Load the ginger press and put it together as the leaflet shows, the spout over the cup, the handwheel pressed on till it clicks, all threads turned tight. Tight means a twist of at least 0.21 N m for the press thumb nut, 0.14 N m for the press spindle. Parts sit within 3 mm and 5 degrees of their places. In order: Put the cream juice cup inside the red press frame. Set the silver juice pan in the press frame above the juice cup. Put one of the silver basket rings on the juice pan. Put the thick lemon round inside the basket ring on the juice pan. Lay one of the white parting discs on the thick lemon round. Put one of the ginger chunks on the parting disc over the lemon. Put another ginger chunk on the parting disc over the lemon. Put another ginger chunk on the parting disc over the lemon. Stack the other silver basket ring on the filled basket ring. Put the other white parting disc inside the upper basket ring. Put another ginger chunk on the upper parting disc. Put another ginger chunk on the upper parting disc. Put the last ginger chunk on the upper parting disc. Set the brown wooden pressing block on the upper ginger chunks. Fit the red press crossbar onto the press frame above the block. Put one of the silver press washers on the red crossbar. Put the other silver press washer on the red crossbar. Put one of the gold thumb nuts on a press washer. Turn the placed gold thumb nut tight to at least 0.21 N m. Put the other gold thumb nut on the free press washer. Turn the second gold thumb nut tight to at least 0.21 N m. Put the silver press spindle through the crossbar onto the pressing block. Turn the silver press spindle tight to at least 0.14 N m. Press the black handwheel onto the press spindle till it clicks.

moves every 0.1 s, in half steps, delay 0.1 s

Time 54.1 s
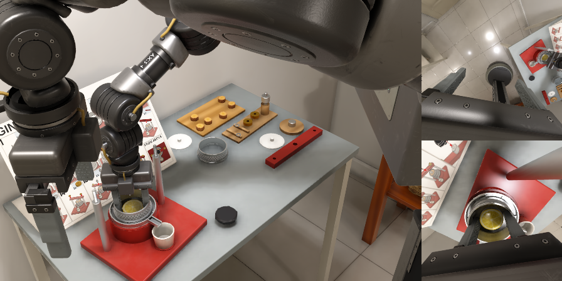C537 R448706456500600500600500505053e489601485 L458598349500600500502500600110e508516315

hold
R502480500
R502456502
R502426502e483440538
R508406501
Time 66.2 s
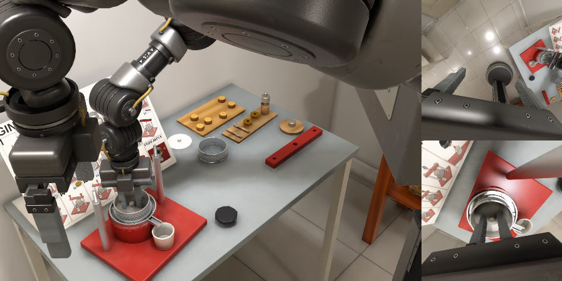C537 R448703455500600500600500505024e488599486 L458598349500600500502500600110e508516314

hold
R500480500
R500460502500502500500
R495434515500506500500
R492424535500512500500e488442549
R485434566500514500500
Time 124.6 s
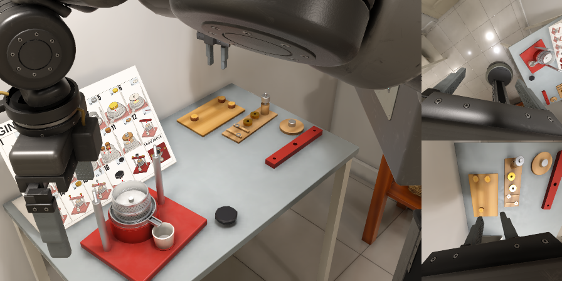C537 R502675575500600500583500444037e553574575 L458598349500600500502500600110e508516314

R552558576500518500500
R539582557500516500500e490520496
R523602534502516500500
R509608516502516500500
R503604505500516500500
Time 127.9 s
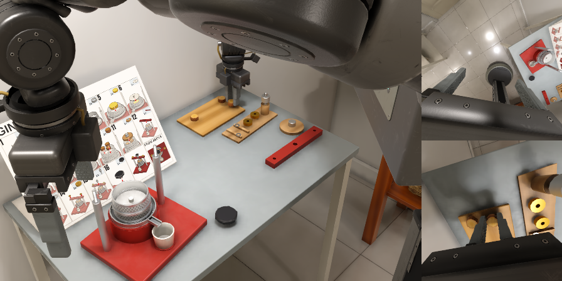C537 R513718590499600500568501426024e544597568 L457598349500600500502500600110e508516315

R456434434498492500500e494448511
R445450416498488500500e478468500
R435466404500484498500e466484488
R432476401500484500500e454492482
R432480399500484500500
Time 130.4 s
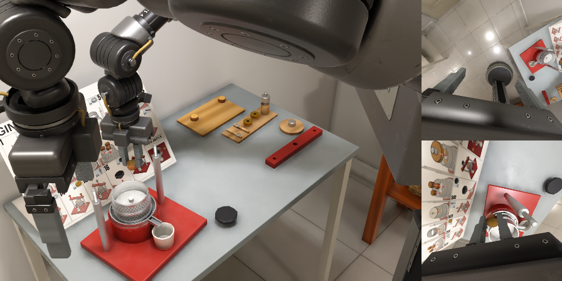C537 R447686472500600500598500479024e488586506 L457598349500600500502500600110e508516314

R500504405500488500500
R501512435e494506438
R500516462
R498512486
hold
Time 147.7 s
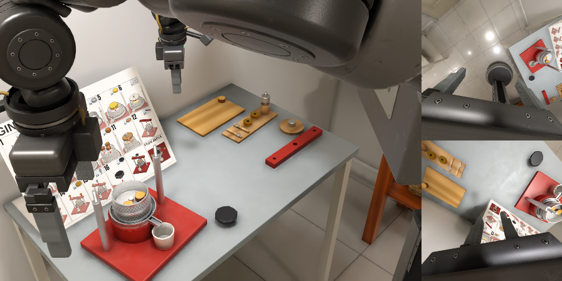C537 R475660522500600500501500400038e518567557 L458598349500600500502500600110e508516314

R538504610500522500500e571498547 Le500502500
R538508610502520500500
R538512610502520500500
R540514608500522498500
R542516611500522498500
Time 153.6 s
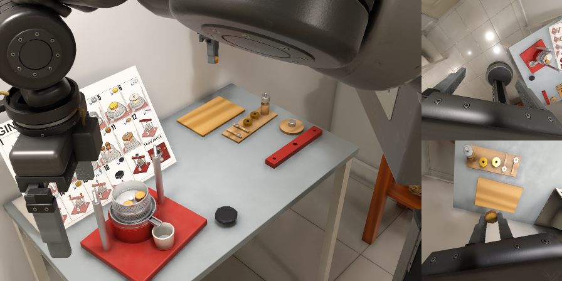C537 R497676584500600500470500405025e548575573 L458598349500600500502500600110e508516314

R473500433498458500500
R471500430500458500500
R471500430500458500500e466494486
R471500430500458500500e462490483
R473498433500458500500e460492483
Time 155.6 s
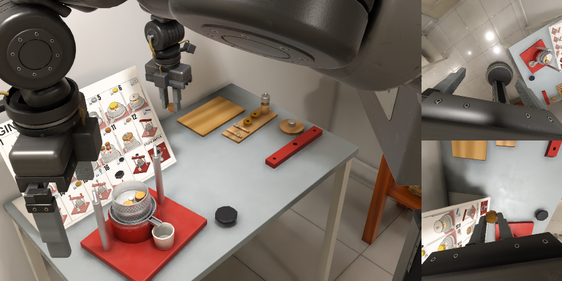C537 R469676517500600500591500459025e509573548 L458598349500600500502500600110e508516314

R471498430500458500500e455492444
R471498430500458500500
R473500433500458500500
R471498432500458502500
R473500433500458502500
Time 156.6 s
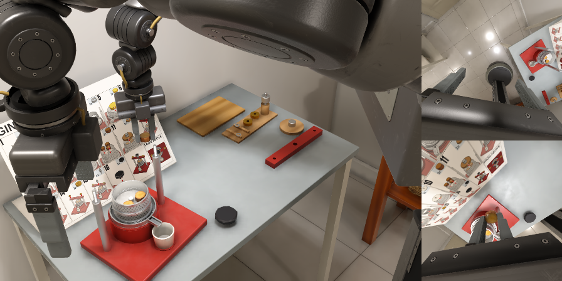C537 R455675484500600500596500530025e491573520 L458598349500600500502500600110e508517314

R473502433500458500500e478500427
R473508433500458500500e481504424
R473516434500458502500
R474522441500460502500
R484516463500474500500
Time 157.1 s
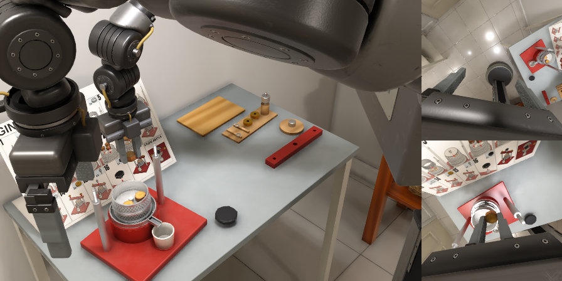C537 R448677467500600500579500561025e485573501 L458598349500600500502500600110e508517314

R495508483
hold
R502500502
hold
hold
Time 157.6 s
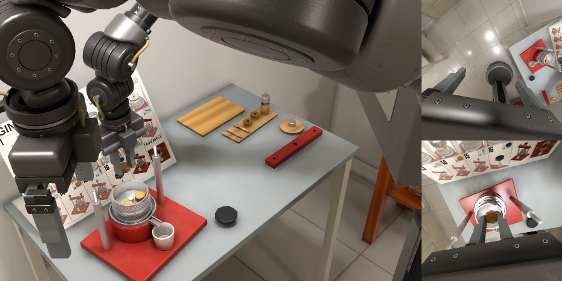C537 R446679462500600500571500570025e484575495 L458598349500600500502500600110e508517314

R494522487500484500500e501524484
R490544476500472500500e502544466
R492552478500476500500
R494540487
R498522498
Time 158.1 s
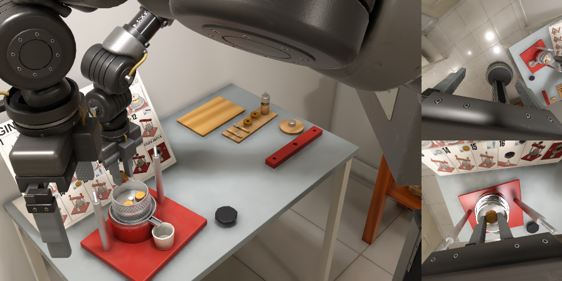C537 R444686459501600500562499579025e484581490 L458598349500600500502500600110e508516314

hold
R502500502
hold
hold
hold
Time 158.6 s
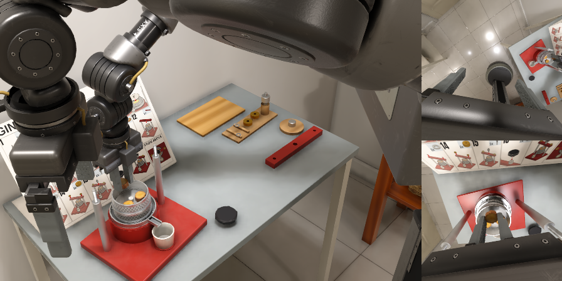C537 R444689459500600500561500579025e485583489 L458598349500600500502500600110e508517314

R500502500
R500506500
R500510498
R500512498
R500512500
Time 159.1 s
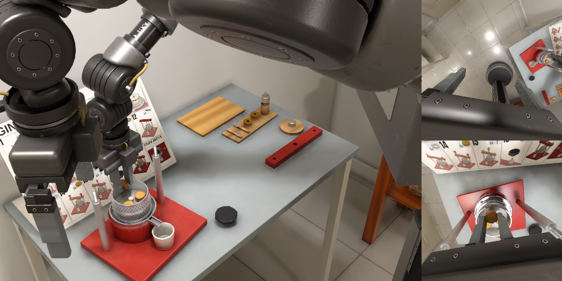C537 R444690458500600500561500579025e485584488 L458598349500600500502500600110e508517314

R500512500
R500512500
R502512498
R500510500
R500510500e504520501
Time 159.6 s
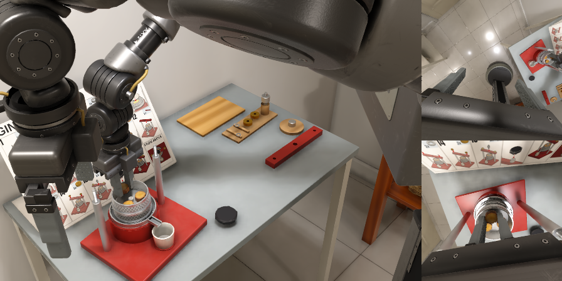C537 R444693458500600500561500579025e485587487 L458598349500600500502500600110e508516314

R500510500
R502514500
R500512500
R500512500
R500512500
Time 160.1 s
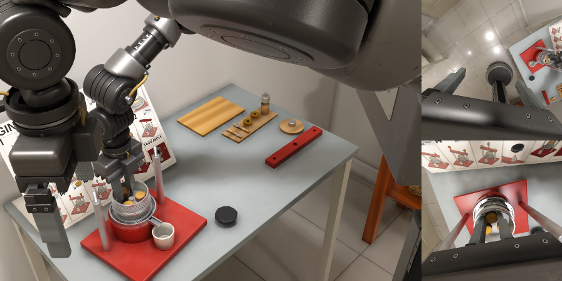C537 R444696458500600500561500579025e486591487 L458598349500600500502500600110e508516314

R500512502
R502510500
hold
R500500500500500500510
R500500502500500500505
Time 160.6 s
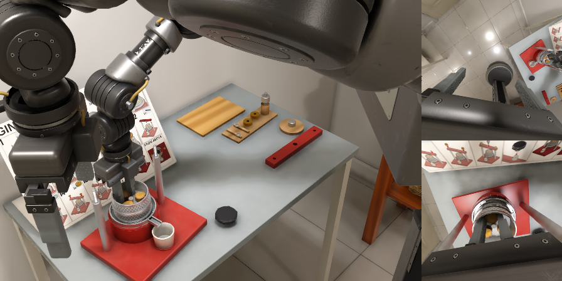C537 R444698458500600500561500579025e486592486 L458598349500600500502500600110e508516314

hold
hold
hold
hold
R500480500
R500456500
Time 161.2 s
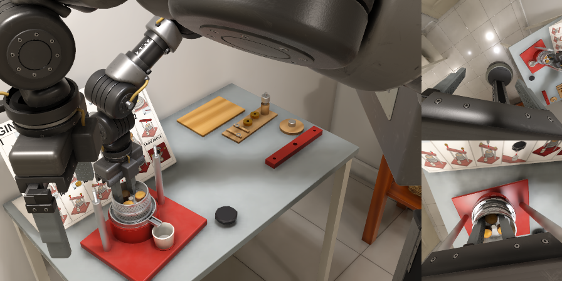C537 R444698458500600500561500579030e486592486 L458598349500600500502500600110e508516314

R501428504
R508412512
R518408540500502500500
R530420564500504500515
R539444590498508500500e518444611
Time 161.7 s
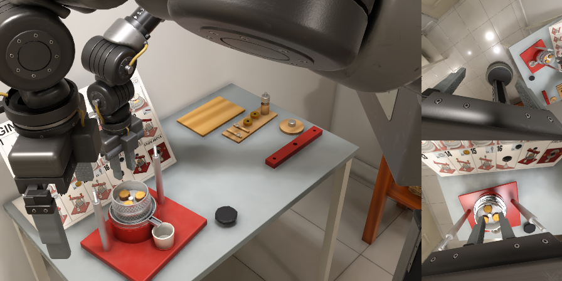C537 R446680463499600500562500579030e485580496 L457599349500600500502500600110e508516314

R546466601498512498500e526462610
R550482610500516498500
R557490607500518498500
R562494602500518500500
R571498595500516500500
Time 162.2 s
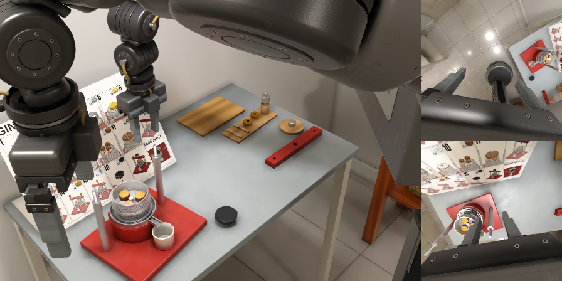C537 R458673488499600500571500571045e492571523 L457598349500600500502500600110e508517314

R580498589500516498500
R588500582500516498500e564492590 Le498500500
R593500575500516498500e567496584
R596502569500516500500e573496581
R598502565500516500500
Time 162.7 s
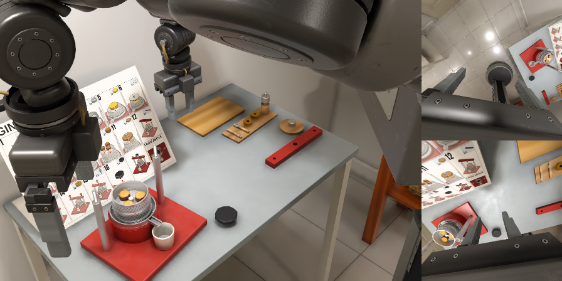C537 R478672508500600500580500561045e508569547 L458598349500600500502500600110e508517314

R600502566500518500500
R602504566500518498500
R602504566500516498500
R600502566500516500500e613514564
R600502566500516500500e624518560
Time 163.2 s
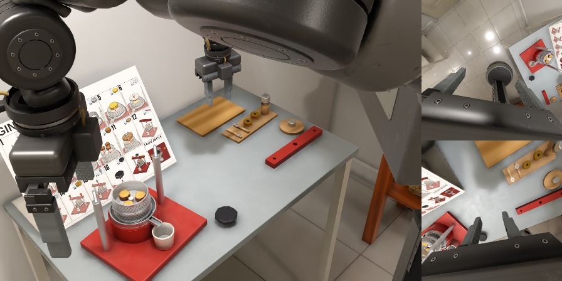C537 R503673524500600500587500549045e529571565 L458598349500600500502500600110e508517314

R600502566500516500500e629512552
R599502563500516498500e625504542
R601502564500516498500
R601504564500516500500
R600504566500516500500
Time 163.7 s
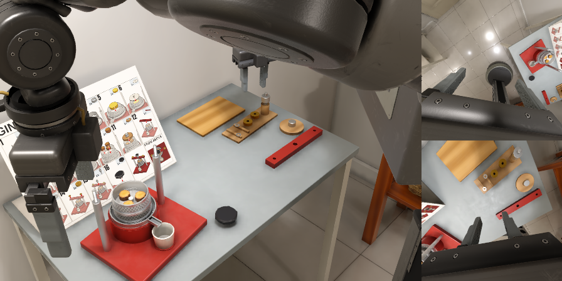C537 R528674540500600500593500536045e561573577 L458598349500600500502500600110e508517314

R600506566500518500500
R597514563500516500500e637504491
R595530561500514500500
R579556550500510500500e567494489
R562582541e498482500
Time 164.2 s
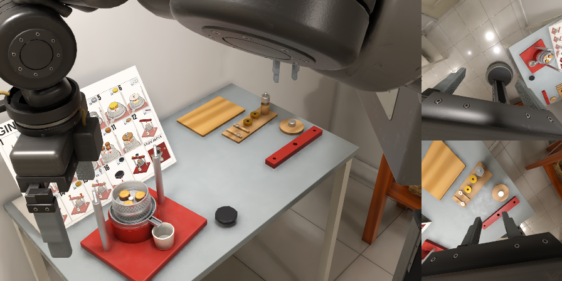C537 R552678555499600500597501523045e595574577 L458598349500600500502500600110e508517314

R536602526e433492511
R518610515e394514512
R505604505
R502590500
R500566498e434542493
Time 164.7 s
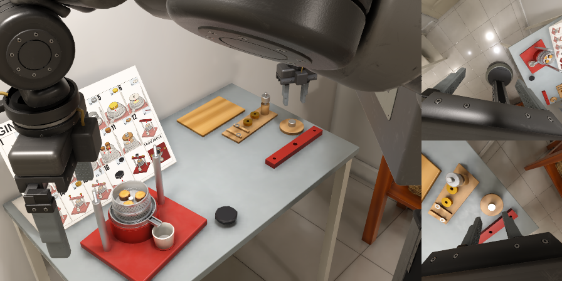C537 R558703560500600500597500522045e581575578 L457599349500600500502500600110e508517314

R500544498e463534494
R502520498
R500506498
hold
R498500500
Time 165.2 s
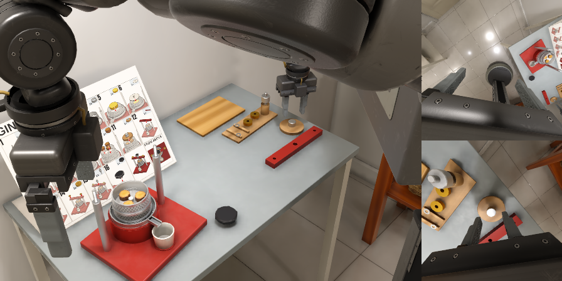C537 R559711560500600500597500522045e571581577 L458598349500600500502500600110e508517314

hold
R500506500
R500518500
R500532500e485532493
R498544498e483542491
R500542498
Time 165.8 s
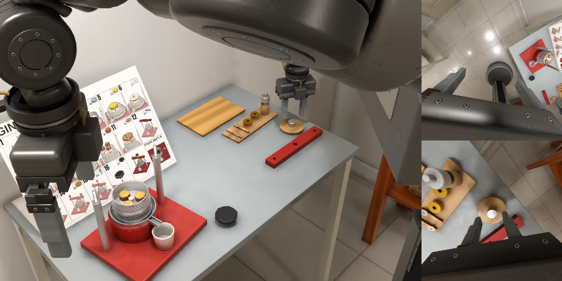C537 R558714560500600500597500522045e569584577 L458598349500600500502500600110e508517314

R500534500
R500520500
hold
hold
R500500500
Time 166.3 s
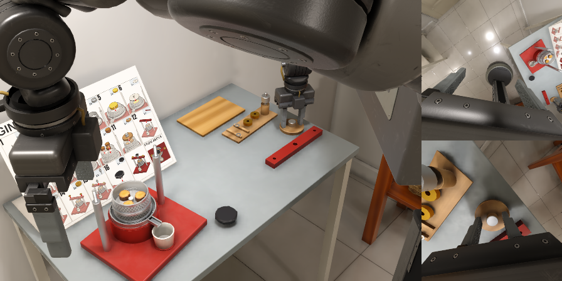C537 R558721560500600500597500522045e566591575 L458598349500600500502500600110e508517314

R500500500500500500469
hold
hold
hold
hold
hold
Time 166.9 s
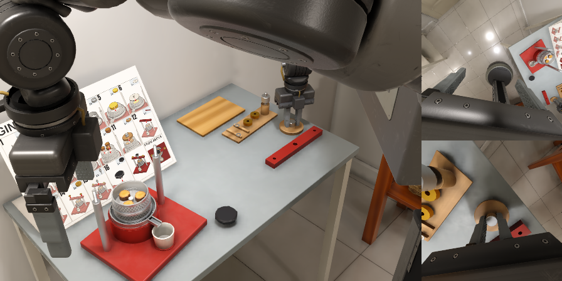C537 R558721560500600500597500522023e566591575 L458598349500600500502500600110e508517314

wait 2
R500480500
R498458498
R491436482
R478426460500498500500
R463432433500492498500
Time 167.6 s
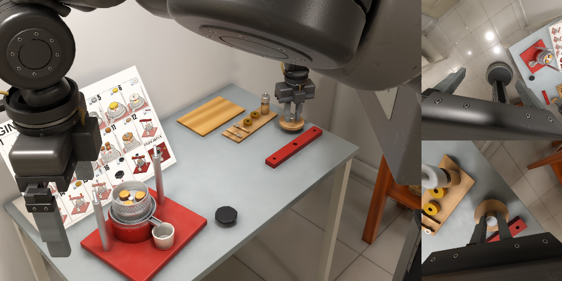C537 R558715559500600500597500522023e570585577 L458598349500600500502500600110e508517314

R450450414500486498500
R442466401500482500500
R440474397500480500500
R440478397500480500500
R442478397500482500500e405538472
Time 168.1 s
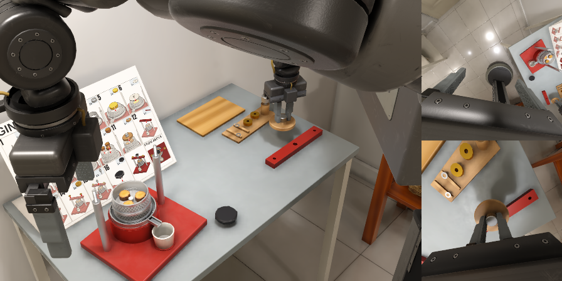C537 R546703539500600500594500533023e565585576 L458598349500600500502500600110e508517314

R443478395500482500500e393540462
R441478395500482500500e386540452
R442480397500482500500e382538439
R440480397500482500500
R442480397500482498500
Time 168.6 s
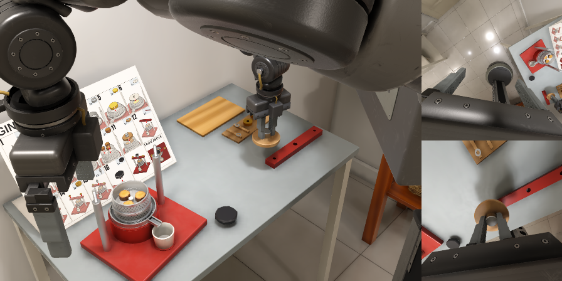C537 R532697513500600500588500547023e540595566 L458598349500600500502500600110e508517314

R442480397500482498500
R442480397500480500500
R442478397500480500500
R443478395500482500500e405496393
R443478395500482500500e411486390
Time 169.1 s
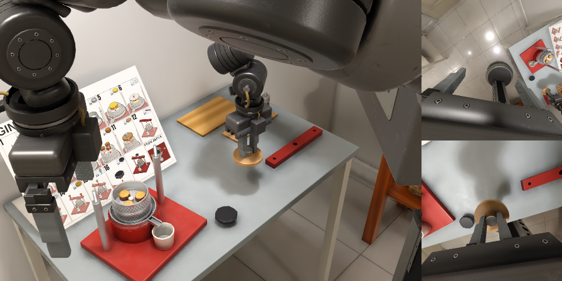C537 R517693488500600500579500561023e512599544 L457598349500600500502500600110e508517314

R438480398500482500500e418468387
R433480403500482500500e432464397
R421480416500482500500e448464412
R409480428500482500500
R397482448500482502500
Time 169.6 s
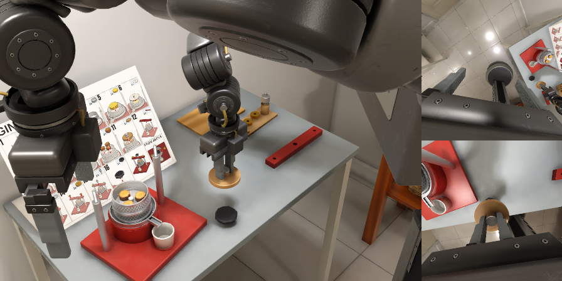C537 R501688464500600500569499573023e493593518 L457598349500600500502500600110e508517314

R388486465500480502500
R383488482500480502500
R382490492498482500500
R379492496498482500500
R383492498500482502500
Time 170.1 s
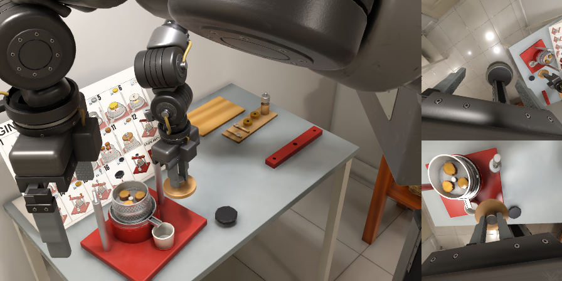C537 R474685456501600500556499583023e488587507 L458598349500600500502500600110e508517314

R393496498502484502500
R409504499500486502500
R435510499500492502500
R463514502
R486512502
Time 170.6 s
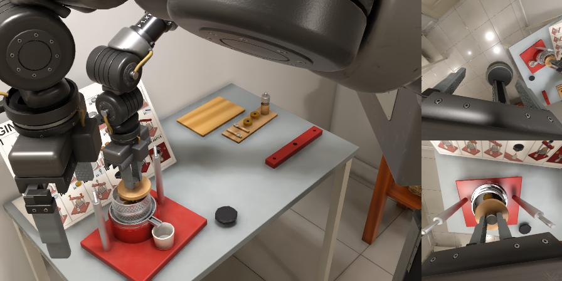C537 R449685456501600500546500589023e486586495 L457598349500600500502500600110e508517314

hold
hold
hold
hold
hold
R502504498
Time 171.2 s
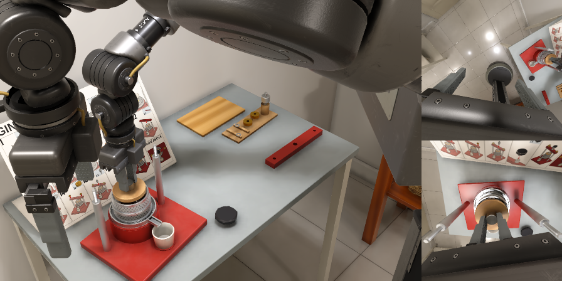C537 R448686456500600500546500589023e486587493 L458598349500600500502500600110e508517314

R504508499
R504510499
R502510500
R500510500
R500512500
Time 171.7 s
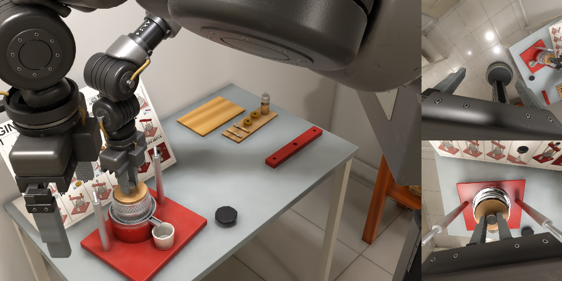C537 R448688456500600500546500589023e486588493 L458598349500600500502500600110e508517314

R500512500
R502512500
R502510500
R500510500
hold
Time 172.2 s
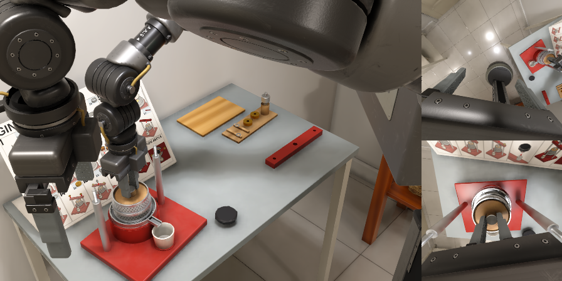C537 R448691456500600500546500589023e486590492 L458598349500600500502500600110e508517314

R500504500500500500513
hold
hold
hold
hold
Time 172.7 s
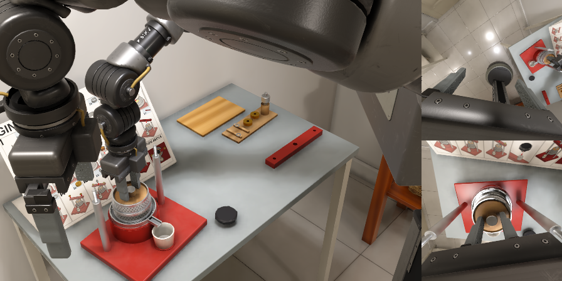C537 R448692456500600500546500589036e486591491 L457599349500600500502500600110e508517314

hold
hold
R500500500
R500490500e498486502
R500472500
